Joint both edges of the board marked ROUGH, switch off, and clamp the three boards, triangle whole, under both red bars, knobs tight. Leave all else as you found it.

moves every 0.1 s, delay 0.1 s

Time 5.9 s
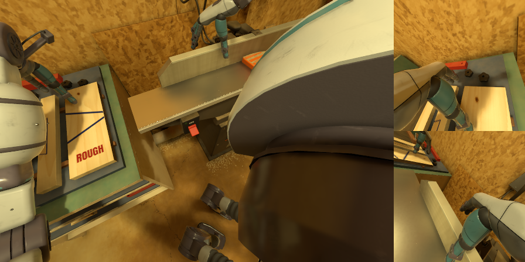C563 R515578383500600499412500547119t521487652i530630654m506630654e598439328 L374591336500600500588500453119t521513652i530370654m506370654e403592222 E439563

hold
R500500500 L500500500t500502500i500497499m500499500
Lt500510496i500488494m500493496
Lt499519490i500478486m500483489
Lt501524485i500474480m500479486
Lt499521483m500480484
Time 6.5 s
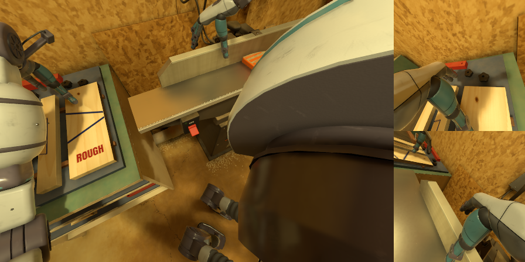C562 R515578383500600499412500547119t521487652i530630654m506630654e598439328 L374591336500600500588500453119t521527646i530356647m506359648e403592222 E439563

Lt501513487i500491490m500489489
Lt502507492i500496495m500491491
Lt499502497i500498497
Lt499501499
Rt500498500i500503499m500501500
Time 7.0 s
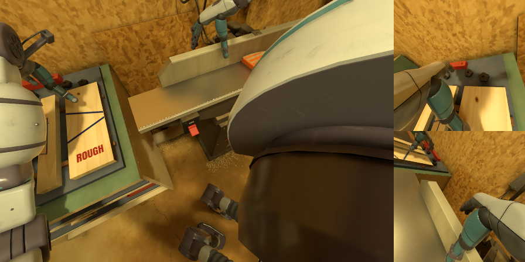C562 R515578383500600499412500547119t521487652i530630654m506630654e598439328 L374591336500600500588500453119t522544630i530341631m506340632e403592222 E439563

Rt500490496i500512494m500507496
Rt499481489i500521487m500513491
Rt502475483i500525481m500523484
Rt501479484i500520482m500523482
Rt501487488i500512488
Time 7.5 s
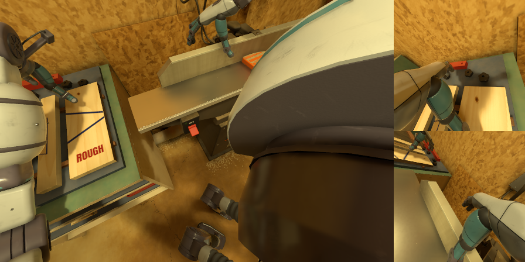C562 R515578383500600499412500547119t523461636i530655636m506652640e598439328 L374591336500600500588500453119t521544630i530340630m506340632e403592222 E439563

Rt497494494i500505494m500508492
Rt499498497
Ri500498501m500499500
R500495500t501504503i500494506m500495505 L502497498500505500500t500496503i500504504m500504504e494496493
R500487499500499500500t500507507i500491508m500492508 L505493494500512500500t500493507i500507507m500507507e485490482
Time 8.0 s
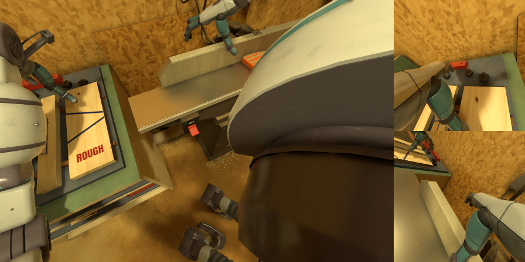C562 R515578383500600499412500547119t521456630i530659632m506659632e598439328 L374591336500600500588500453119t521544630i530340630m506340632e403592222 E439563

R500479499499499501500t500511510i500490510m500490510e504492484 L508490490500518500500t500490510i500510510m500510510e478484473
R500475498499498501500t500511508i500489509m500489509e513498482 L510490488501521500500t500489509i500511510m500511510e476481469
R501475499499498501500t500511508i500489509m500489509e523505483 L511490489501522499500t501489508i500512509m500511509e481486471
R502475499499498501500t500509505i500488508m500489508e528509484 L513491489500523499500t501491505i500512508m500511508e488493476
R505475491496494501500i500488507m500489507e536515483 L515493486500528499500t500494503i500506504m500506504e492499475
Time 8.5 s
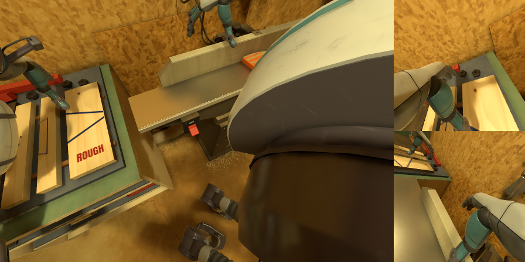C562 R515567383499600498411500545119t522472644i530641647m506642648e606439319 L379586331499600500565500424119t522528644i530358646m506356647e393584208 E439563

R508476481493489502500t500504502i500488507m500488507 L518496483500535499500t500496502i500504503m500506503
R510484470490485503500i500489505m500488504 L519498480500539498500t500497502i500503502m500503502
R510492467489484504500t500504503i500489503m500488502 L520498480500540498500t500496503
R508500472490486503500t500507504i500489501m500489500 L520498480500539498500t500497501i500506503m500504502
R506501480493490502500t500509505i500491500m500489500 L520499480500539499500t500505497i500501500m500501500
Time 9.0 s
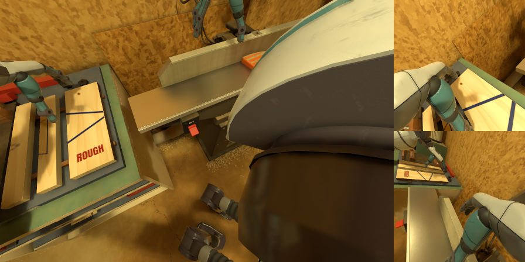C562 R519560371496599485403500526119t521478647i530624654m506625654e622449315 L387585323499600500514500401119t522522647i530363649m506362650e390585198 E439563

R503501489496495501500t500510504i500492500m500489500 L520500480500540498500t500500499i500499500
Rt500511503i500491500m500489500 L520500480500540498500t500499500m500498499
Rt500511502i500490500m500489500 L520499480500540498500t501497502
Rt500508501i500489500m500489500 L520499480499539499500t500499501
Rt500508500i500489500m500489500 L521499480499539499500
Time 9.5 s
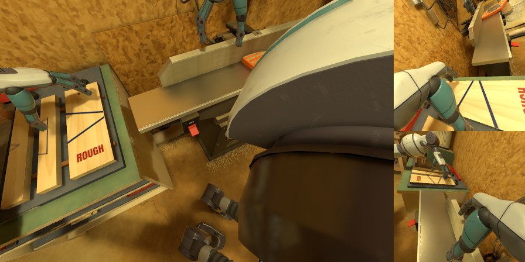C562 R520560367496598480402500520095t521494653i530609654m506608654e627454314 L398584313499600501448500414119t522522647i530362649m506362650e390584194 E439563

Rt500509500i500489500m500489500 L521499481499539499500
Rt500510500i500489500m500495500 L517499485499532499500
Rt500511500i500495500m500495500 L512499489498524499500
Rt500511500i500496500m500496500 L506499494498513499500
Rt500512500
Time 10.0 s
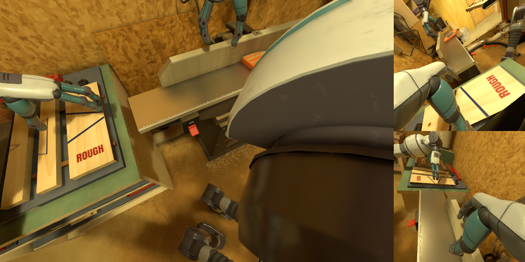C562 R520560367496598480402500520067t522508653i530595654m506596654e627454315 L406584305500600501412500453119t522522647i530362649m506362650e389582198 E439563

Rt500512500
Rt500503500i500498500m500499500
Rt501512499i500490499m500495499 L501500500500500500500
Rt500501500i500500501m500500501 E506498
Rt500502500i500501500m500501500 E526490
